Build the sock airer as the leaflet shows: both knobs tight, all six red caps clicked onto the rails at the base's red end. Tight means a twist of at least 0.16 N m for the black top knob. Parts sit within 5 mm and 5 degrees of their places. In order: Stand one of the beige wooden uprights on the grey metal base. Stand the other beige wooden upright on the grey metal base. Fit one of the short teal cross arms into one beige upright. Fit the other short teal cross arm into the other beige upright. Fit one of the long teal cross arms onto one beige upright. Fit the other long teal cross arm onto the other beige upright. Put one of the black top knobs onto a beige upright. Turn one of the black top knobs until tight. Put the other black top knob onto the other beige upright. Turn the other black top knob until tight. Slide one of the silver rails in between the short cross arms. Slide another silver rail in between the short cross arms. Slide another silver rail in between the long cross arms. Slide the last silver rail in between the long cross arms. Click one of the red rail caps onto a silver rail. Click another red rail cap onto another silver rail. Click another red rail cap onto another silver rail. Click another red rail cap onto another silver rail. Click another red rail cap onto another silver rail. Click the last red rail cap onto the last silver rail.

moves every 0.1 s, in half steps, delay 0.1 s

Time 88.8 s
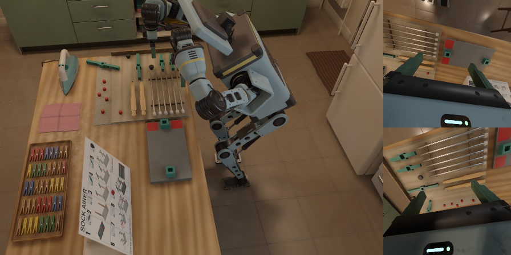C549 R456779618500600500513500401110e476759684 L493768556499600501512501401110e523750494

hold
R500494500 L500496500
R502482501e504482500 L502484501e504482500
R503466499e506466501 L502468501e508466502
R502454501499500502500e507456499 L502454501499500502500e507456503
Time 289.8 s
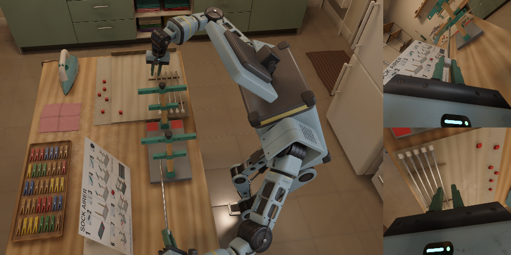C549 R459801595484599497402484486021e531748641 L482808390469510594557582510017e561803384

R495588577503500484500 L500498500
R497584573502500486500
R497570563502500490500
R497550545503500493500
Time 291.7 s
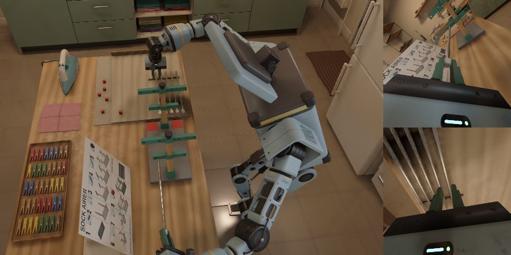C549 R458827618500600500401500486021e530757642 L480807390469510594556582510017e558801384

L491498505
L495498506500500500500
L496498509
L497498512
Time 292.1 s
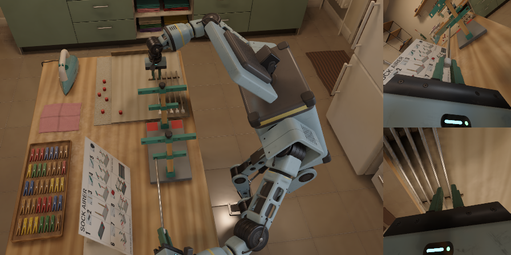C549 R458827618500600500401500486021e530757642 L478806390468511594557582509017e558801384

L497500512
L499500511
L499500511
L499500511
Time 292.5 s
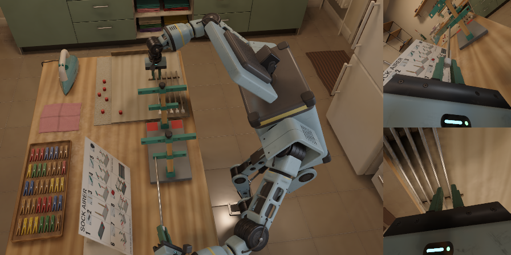C549 R458827618500600500401500486021e530757642 L477806393468511594557582509017e558802385

L497500512
L498500510
hold
hold
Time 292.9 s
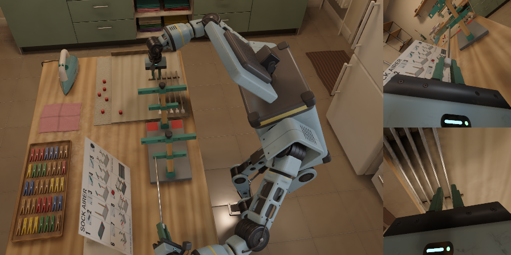C549 R458827618500600500401500486021e530757642 L477806395468511594557582509017e559804385

hold
R497522501500498500500 L496500522
R497546501498496499500 L492500547
R499562502e486514491 L486502573500502500500
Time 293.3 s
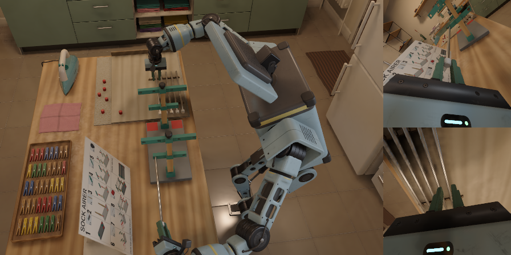C549 R457830618500600500401500485021e530757642 L476806398468511594557582509017e560805386

R497564501e489510490 L485504590
R497554501 L483504603502502501500
R500542500500498500500 L483502609502502501500
R502524501 L483502609500504500500
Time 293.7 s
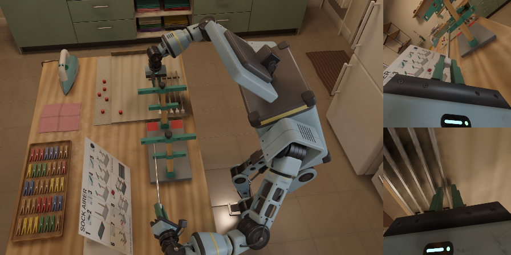C549 R457843618501600499401501484021e527760640 L473807418469511595557582509017e562811390

L483498609
R500500500 L485498610500504500500
L485498608
L486498597500504500500
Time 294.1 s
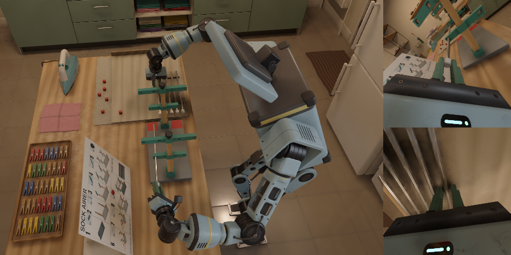C549 R457845618501600499401500483021e526762639 L469806442472511595557582507017e560817397

L488500587
L491498566
L494498546
L497498521
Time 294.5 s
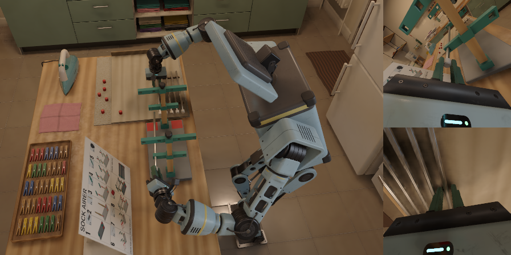C549 R457845618501600499401500483021e526762639 L467806459473512596557582506017e556820404

L499500506502502501500
L500500500
hold
hold
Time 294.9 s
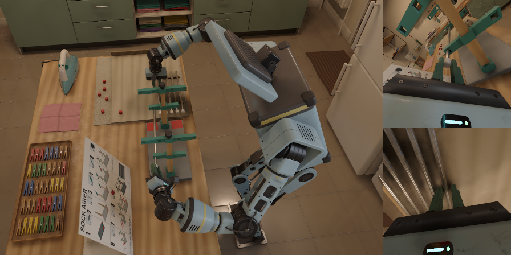C549 R457845618501600499401500483021e526762639 L466806460474511596557582506017e555821405

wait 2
L500500500500498500500
L501500503500496500500e506510505
L503500503500494500500
L502500505502494501500
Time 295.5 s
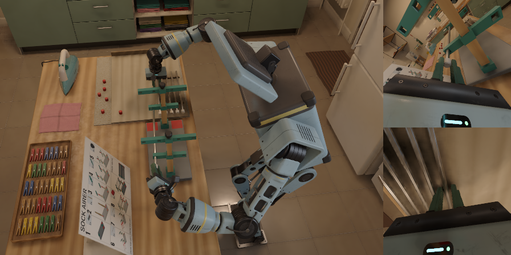C549 R457845618501600499401501483021e526762639 L467806461472511595557582507017e556822405

L501500503502494501500
L502500505
L501500507500498500500
L499500511500498500500
